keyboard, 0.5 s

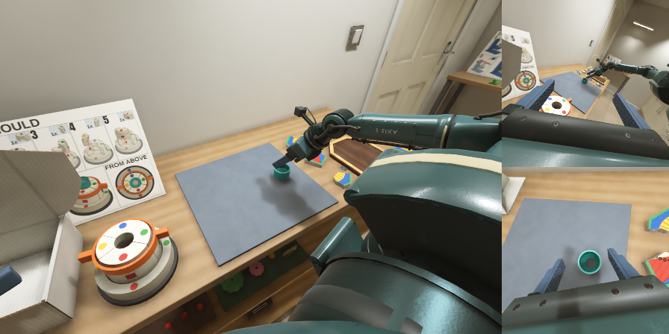R 106 417 555, -50 78 38, 61 0 79, 80. L -297 238 129, 57 7 82, 81 -18 -55, 110. Base. Camera 517, 0 64 77, 100 0 0

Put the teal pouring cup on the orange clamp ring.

R> d2 f7 w2
